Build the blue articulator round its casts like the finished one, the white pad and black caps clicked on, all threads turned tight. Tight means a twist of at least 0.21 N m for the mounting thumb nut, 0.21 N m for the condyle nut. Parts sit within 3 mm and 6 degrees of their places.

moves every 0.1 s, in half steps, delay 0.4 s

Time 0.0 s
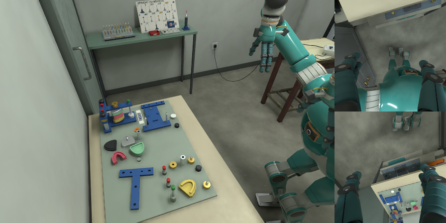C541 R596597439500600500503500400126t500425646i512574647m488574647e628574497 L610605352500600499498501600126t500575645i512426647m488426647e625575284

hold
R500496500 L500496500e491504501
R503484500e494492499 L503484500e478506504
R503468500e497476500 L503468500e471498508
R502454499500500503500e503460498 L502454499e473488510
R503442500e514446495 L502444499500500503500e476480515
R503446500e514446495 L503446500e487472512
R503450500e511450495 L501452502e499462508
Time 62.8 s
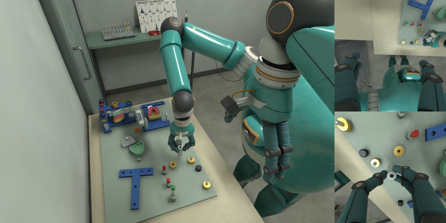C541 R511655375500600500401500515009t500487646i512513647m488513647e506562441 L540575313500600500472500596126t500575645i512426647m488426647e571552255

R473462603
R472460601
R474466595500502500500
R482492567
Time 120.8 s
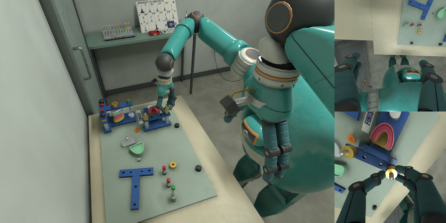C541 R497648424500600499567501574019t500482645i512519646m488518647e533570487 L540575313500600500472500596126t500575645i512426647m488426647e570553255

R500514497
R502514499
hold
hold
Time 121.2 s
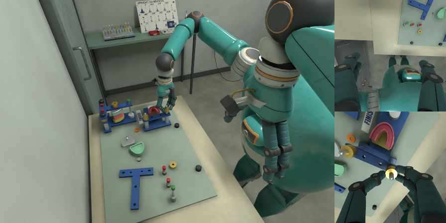C541 R497648423501600499567500574019t500482645i512519646m488518647e533570487 L540575313500600500472500596126t500575645i512426647m488426647e570553255

R500502500500548500500i500491497m500490496
R497500500500598500500t500511496i500490497m500489496e500496500
R497500502500618500500
R497500502500618500500
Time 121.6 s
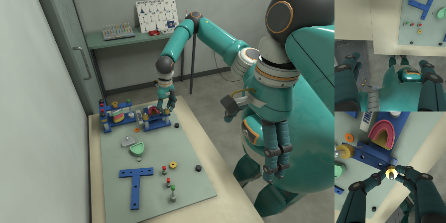C541 R498650423500600499567500574019t500483645i512519646m488518647e532571486 L540575313500600500472500596126t500575645i512426647m488426647e570553255

R497502502500620500500
R498502504500620500500e502496499
R500502503500620500500
R500500503500620500500
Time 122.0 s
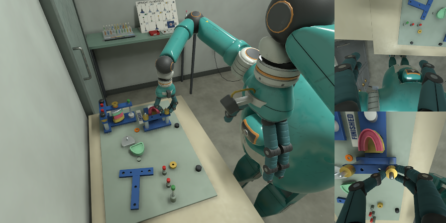C541 R497650423500600499596500528018t500483645i512519646m488518646e533571486 L540575313500600500472500596126t500575645i512426647m488426647e571552255

R500502503500620500500
R501502502500620500500
R501500502500618500500
R502502503500620500500e504496502
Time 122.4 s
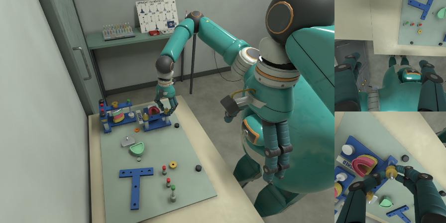C541 R497650424500600499583499444018t500483645i512519646m488518646e533570486 L540575313500600500472500596126t500575645i512426647m488426647e570553255

R503502500500622500500
R503502500500618500500
R503502500498618501500
R503502500498618501500e503492498
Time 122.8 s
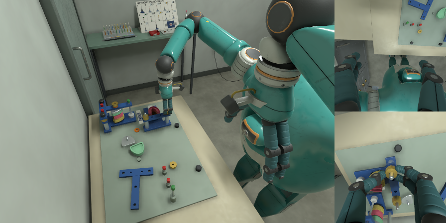C541 R498650424500600500510500401018t500483645i512519646m488518646e533571487 L540575313500600500472500596126t500575645i512426647m488426647e570553255

R503502498500620500500
R503502498500620500500
R500502497499618498500
R500502497499618498500
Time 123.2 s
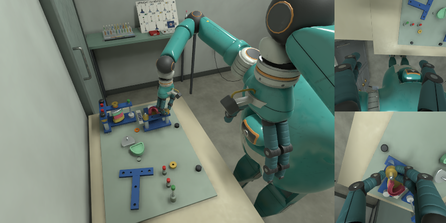C541 R498650424500600499430500429018t500483645i512519646m488518646e534570487 L540575313500600500472500596126t500575645i512426647m488426647e570553255

R500502497500620500500
R500502497500620500500
R499502496500620500500
R499502496500620500500e497494495
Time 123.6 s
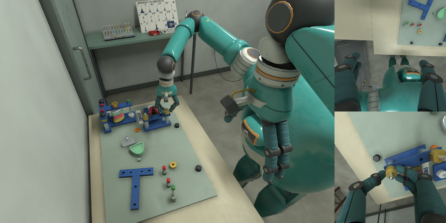C541 R499650424501600499400501509018t500483645i512519646m488518646e533570486 L540575313500600500472500596126t500575645i512426647m488426647e570553255

R498502497500618500500
R498500497500612500500
R499502498500570500500
R499502498500526500500
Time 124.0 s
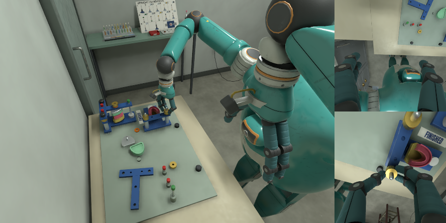C541 R498650423501600499443501582018t500483645i512519646m488518646e533570486 L540575313500600500472500596126t500575645i512426647m488426647e570553255

hold
hold
Rt500508497i500492497m500492497
R498500501500494500500t500503499i500497499m500497499
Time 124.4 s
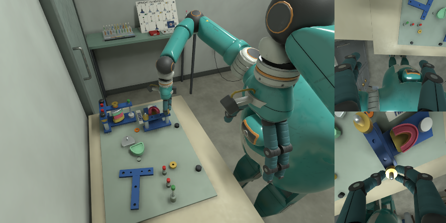C541 R498651423501600499513501599018t500483645i512519646m488518646e532569486 L540575313500600500472500596126t500575645i512426647m488426647e570553255

R498500501500484500500t500499500i500501500m500501500
R498502501500470500500t500498500i500502500m500502500
R498502501500436500500t500497500i500503500m500503500
R500500500500402500500
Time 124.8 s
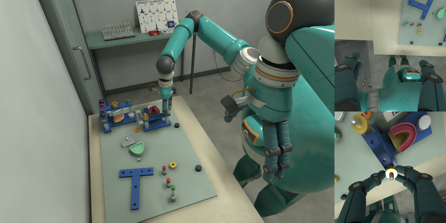C541 R498650423501600499515501599019t500483645i512519646m488518646e532569486 L540575313500600500472500596126t500575645i512426647m488426647e570553255

R502500499500386500500i500501500m500502500e501498502
R503500500500382500500m500501500
R503500500500382500500t500499500
R501500502500384500500t500498500
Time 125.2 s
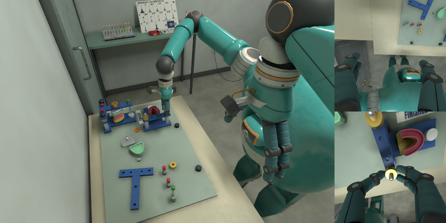C541 R498651423501600499479501598024t500479645i512521646m488521647e532570486 L540575313500600500472500596126t500575645i512426647m488426647e570553255

R501500502500384500500e504496502
R501500502500382500500
R501498502500382500500
R500500503500384500500
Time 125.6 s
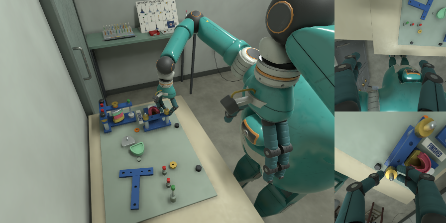C541 R498651423501600499412501548026t500478645i512522646m488522647e533570486 L540575313500600500472500596126t500575645i512426647m488426647e570553255

R500500503500382500500m500501500
R500500503500382500500
R498500501500382500500e500494497
R498500501500382500500
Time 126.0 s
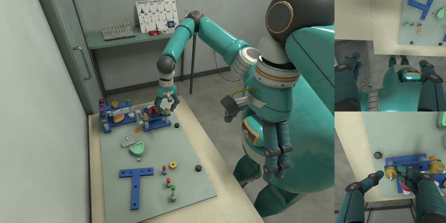C541 R498650424500600499407500464028t500477645i512522646m488522647e533570486 L540575313500600500472500596126t500575645i512426647m488426647e570553255

R498498501500382500500
R498500501502382499500
R497500500500382500500
R497500500500382500500
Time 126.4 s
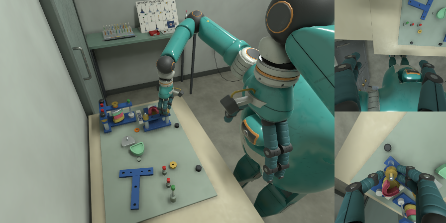C541 R498650424500600499467499406028t500477645i512522646m488523647e534570487 L540575313500600500472500596126t500575645i512426647m488426647e570553255

R497500500500382500500
R497500500500382500500e498496497
R499500498500382500500
R499500498501382502500
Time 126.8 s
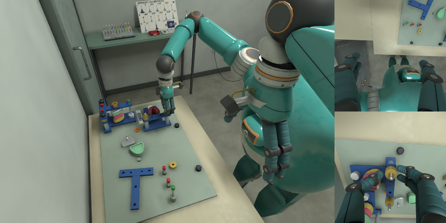C541 R498650424501600499551499414028t500477645i512522646m488523647e533570487 L540575313500600500472500596126t500575645i512426647m488426647e570553255

R500502497500382500500
R500500497500382500500
R499500498500382500500
R499500498500392500500e499498498
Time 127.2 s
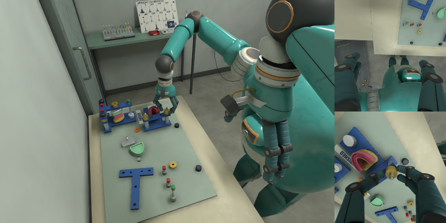C541 R497650424501600499599499483028t500477645i512522646m488523647e533570487 L540575313500600500472500596126t500575645i512426647m488426647e570552255

R502500499500432500500
R502498499500474500500
hold
hold
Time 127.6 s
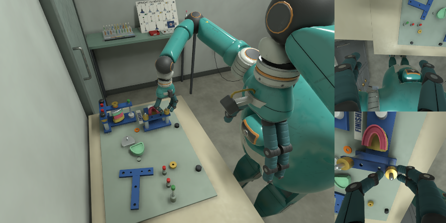C541 R497650424501600499577500564028t500477645i512522646m488523647e533571486 L540575313500600500472500596126t500575645i512426647m488426647e570553255

Rt500504500i500497500m500496500
Ri500496500m500495500
Rt500505500i500496500m500495500
Rt500505500i500496500m500495500
Rt500499500i500496500m500500499
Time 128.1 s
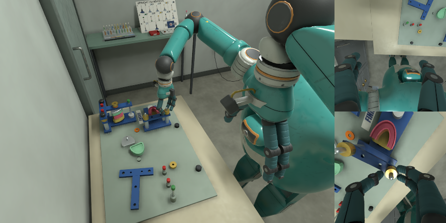C541 R498650424501600499562500578028t500477645i512522646m488523647e532571486 L540575313500600500472500596126t500575645i512426647m488426647e570553255

Rt500504498i500497499m500496498
Rt500509497i500494498m500493498
Rt500510497m500493498
R500500500500506500500
R498500501500544500500i500494498m500493498
R500502503498586501500
R500502503498608501500
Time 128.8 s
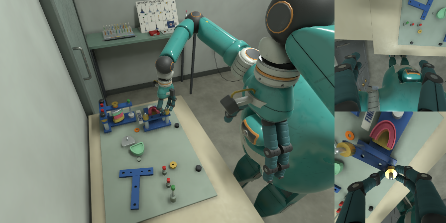C541 R498650424501600499563500578020t500481645i512518646m488518646e532571486 L540575313500600500472500596126t500575645i512426647m488426647e570553255

R500502503500612500500e502494499
R500502503502612499500t500509497i500493498m500492498
R500500503500612500500t500511496i500492497m500491497
R502502503500612500500m500490497
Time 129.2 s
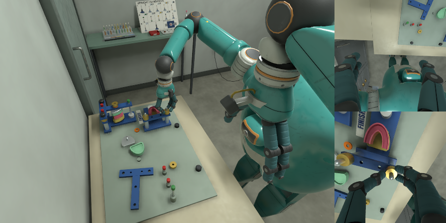C541 R497650424500600499584500555019t500482645i512518646m488518646e533571487 L540575313500600500472500596126t500575645i512426647m488426647e570553255

R502502503500612500500t500512495i500491497
R501502502500614500500
R501502502500612500500
R503502500499612498500e502494499
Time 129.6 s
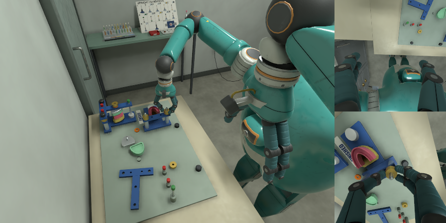C541 R497650424500600499597500475018t500482645i512518646m488518646e533570487 L540575313500600500472500596126t500575645i512426647m488426647e570553255

R503502500499612498500
R503500500500612500500
R502502499500612500500t500509497i500493498m500491498
R502502499500612500500t500508497i500494498m500492498
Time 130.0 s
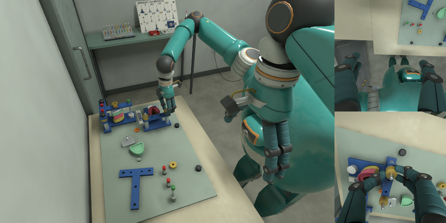C541 R498650424500600499548499412018t500483645i512517646m488518646e533571487 L540575313500600500472500596126t500575645i512426647m488426647e570553255

R502500499500612500500
R502502499500612500500t500510496i500493497e500492497
R500502497500612500500t500508497i500494498
R500500497500612500500i500493498
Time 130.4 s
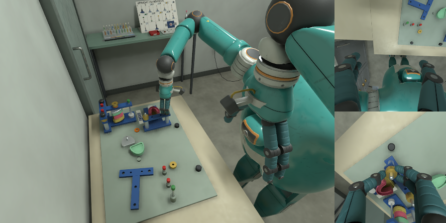C541 R498650424500600499468499405018t500483645i512517646m488518646e534570487 L540575313500600500472500596126t500575645i512426647m488426647e570553255

R500502497499614498500t500510496m500491497
R499502498499614498500i500492498
R499502498500610500500t500511496i500491497m500490497
R499502498500612500500
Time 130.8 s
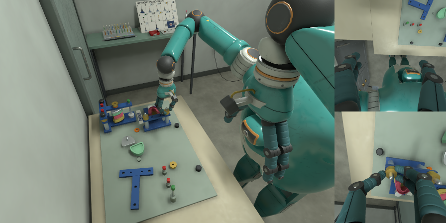C541 R498650424500600499409500458018t500482645i512518646m488518647e533569486 L540575313500600500472500596126t500575645i512426647m488426647e570553255

R499502498500612500500
R497502500500612500500e499494498
R497502500500612500500
R497502500500612500500
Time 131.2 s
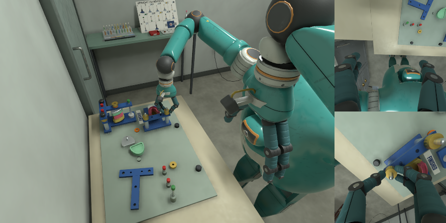C541 R498650424501600499408501539018t500482645i512517646m488518646e533570486 L540575313500600500472500596126t500575645i512426647m488426647e570553255

R497502500500604500500t500510497i500493498m500492498
R498502501500566500500t500511496i500492498m500491497
R498502501498526501500t500512495i500492497
Rm500490497
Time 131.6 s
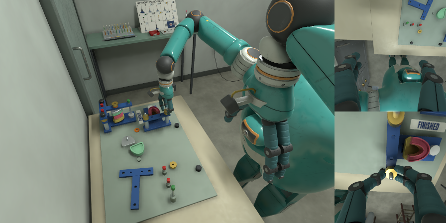C541 R498650423501600499466501594018t500482645i512517646m488518646e533569486 L540575313500600500472500596126t500575645i512426647m488426647e570552255

hold
R500502500500498500500t500509497i500494498m500493498
R500502500500496500500t500503499i500498499m500498499
R500502500500494500500t500499500i500501500m500501500
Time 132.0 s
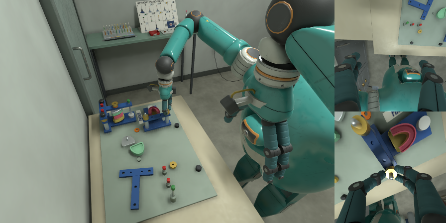C541 R498650423501600499516501599018t500482645i512517646m488518646e533570486 L540575313500600500472500596126t500575645i512426647m488426647e570553255

R500502500500484500500t500498500i500502500m500502500
R500500500500470500500t500497500i500503500m500503500
R500500500500434500500
R500500500500402500500t500498500i500502500m500502500e500494497
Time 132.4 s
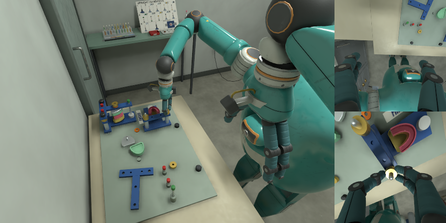C541 R498651423500600499515501599019t500482645i512518646m488518646e533570486 L540575313500600500472500596126t500575645i512426647m488426647e570553255

R503500500500386500500
R503498500500382500500t500499500
R501500502500380500500t500499500
R501500502500382500500t500499500
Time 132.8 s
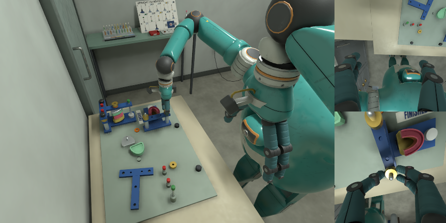C541 R498651423501600499480501598025t500479645i512521646m488521647e533570486 L540575313500600500472500596126t500575645i512426647m488426647e570553255

R501500502500384500500
R501500502500382500500
R501500502500382500500e502494499
R500500503500382500500
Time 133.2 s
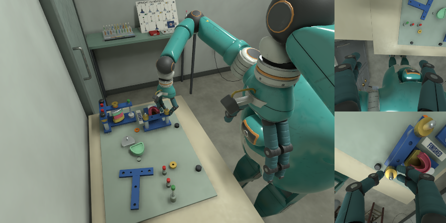C541 R498651424501600499412501548027t500477645i512522646m488522647e533570486 L540575313500600500472500596126t500575645i512426647m488426647e570553255

R500500503500382500500
R500502503500382500500
R498500501500382500500
R498500501500382500500
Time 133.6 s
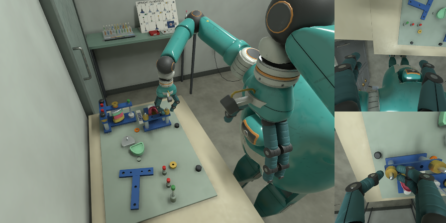C541 R499650424501600499406500465028t500477645i512522646m488522647e533570487 L540575313500600500472500596126t500575645i512426647m488426647e570553255

R498500501500382500500
R498500501500382500500e500494497
R497500500500382500500
R497500500500382500500
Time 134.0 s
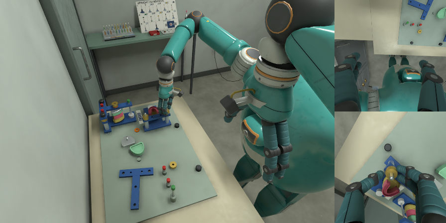C541 R498651424501600499467499406028t500477645i512522646m488522647e534570487 L540575313500600500472500596126t500575645i512426647m488426647e570553255

R497500500500382500500
R497500500500382500500
R499500498500382500500
R500500497500384500500
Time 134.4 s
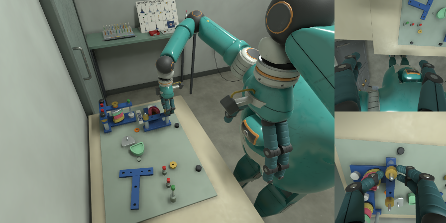C541 R498651424501600499550499414028t500477645i512522646m488522647e533570487 L540575313500600500472500596126t500575645i512426647m488426647e570553255

R500500497500382500500e499496498
R499500498498382501500
R499500498498382501500
R500500497501390502500
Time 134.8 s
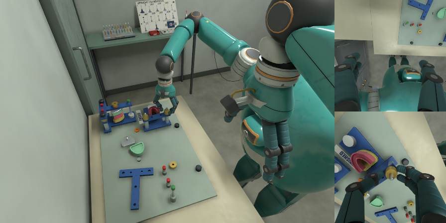C541 R497651424501600499599499483028t500477645i512522646m488522647e533571487 L540575313500600500472500596126t500575645i512426647m488426647e570553255

R500500497501430502500
R500500500500474500500
hold
hold
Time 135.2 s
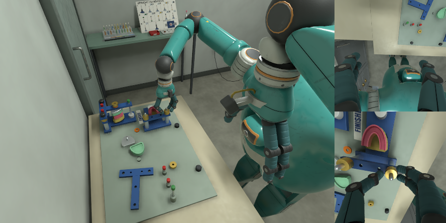C541 R497651424501600499577500563028t500477645i512522646m488522647e533571487 L540575313500600500472500596126t500575645i512426647m488426647e570553255

Rt500504500i500497500m500496500
Ri500496500m500495500
Rt500505500m500495500
Rt500505500i500496501m500499500
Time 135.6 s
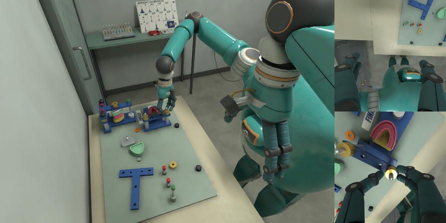C541 R497651424500600499562501578028t500477645i512522646m488522647e533571487 L540575313500600500472500596126t500575645i512426647m488426647e570553255

Rt500499500i500496501
Rt500501499i500501500m500498499
Rt500506498i500497498m500493498
Rt500511496i500494497m500491497
R500500500500508500500t500508498i500495498m500493498
R500500500500546500500m500493498
R500500500500586500500t500509497i500495498m500492497
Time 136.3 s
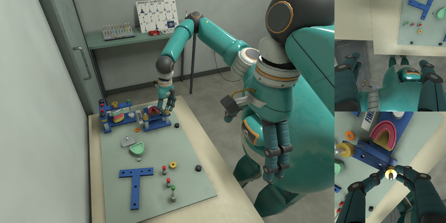C541 R497651424500600499562501578022t500480645i512518647m488519647e533571487 L540575313500600500472500596126t500575645i512426647m488426647e570553255

R501500502500606500500e500494497
R501502502500612500500i500494498
R501502502500612500500m500492498
R501502502500612500500
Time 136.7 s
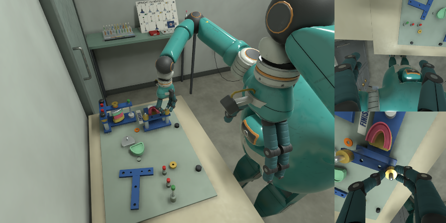C541 R497651424500600499578500562019t500481645i512517646m488519647e533571487 L540575313500600500472500596126t500575645i512426647m488426647e570553255

R501500502500612500500t500511496i500494498m500491498
R501500502499612498500t500512495i500493498m500490497
R501502502499612498500e502496499
R501502502500612500500m500489496
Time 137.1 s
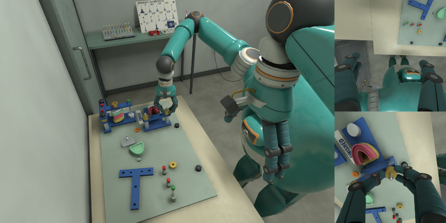C541 R498651424500600499599500485019t500482645i512517646m488518646e533570487 L540575313500600500472500596126t500575645i512426647m488426647e570553255

R503500500500612500500i500492498
R503502500500612500500
R503502500500614500500
R502502499500612500500
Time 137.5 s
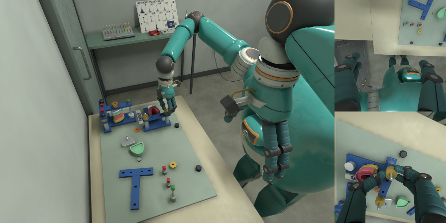C541 R498651424501600499557499418018t500482645i512517646m488518647e533570487 L540575313500600500472500596126t500575645i512426647m488426647e570553255

R502502499500612500500e499496498
R502502499500612500500
R502502499500612500500
R502502499499612498500
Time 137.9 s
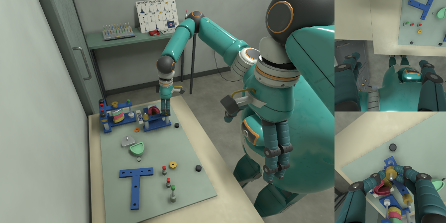C541 R498651424500600499478499403018t500482645i512517646m488518647e534571487 L540575313500600500472500596126t500575645i512426647m488426647e570553255

R502502499499614498500
R500502500499614498500e498492494
R499502498502612499500
R499502498502612499500
